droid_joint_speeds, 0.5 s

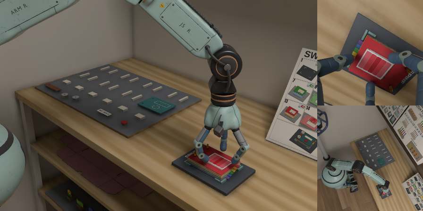R joints 45 49 76 2 46 -136, 406 -458 55, 0 -10 -100, 1 100 -10, 66, tips 0 -39 141, 37 22 142, -36 21 142. Torso joints 272. Base. Camera -264 -878 580, 64 62 -44, 70 -71 2

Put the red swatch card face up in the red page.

[0.02, 0.03, -0.05, 0.08, 0.07, -0.07, 0.64, 0.000, 0.010, -0.001, -0.014, -0.009, -0.005, 0.015, -0.009, -0.006, 0.000, 0.000, 0.000, 0.000]
